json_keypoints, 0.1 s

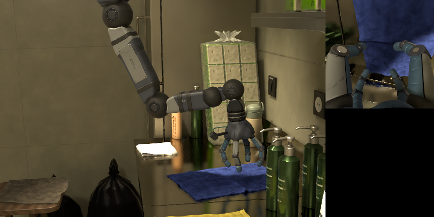R -28 -435 877, -1 -14 -99, 98 -20 2, 88, tips 0 -52 147, 52 0 146, 0 52 147, -52 0 146. Base. Camera -1540 -535 1369, 95 24 -20, 24 -97 -3
{"arm": {"points": [-26.7, -417.8, 995.4, -81.2, -423.9, 875.7, 25.0, -445.4, 877.5], "thumb": [0.0, -52.0, 146.6], "index": [52.4, -0.2, 146.4], "middle": [-0.2, 52.3, 146.6], "ring": [-52.4, 0.0, 146.4]}, "base": [0.0, 0.0, 0.000]}

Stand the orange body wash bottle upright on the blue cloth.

{"arm": {"points": [12.5, -378.1, 1010.2, -39.1, -391.2, 889.9, 66.2, -414.2, 895.6], "thumb": [0.0, -52.5, 146.9], "index": [51.5, 0.1, 146.1], "middle": [-0.1, 52.5, 146.8], "ring": [-52.0, 0.1, 146.3]}, "base": [0.0, -0.1, 0.000]}
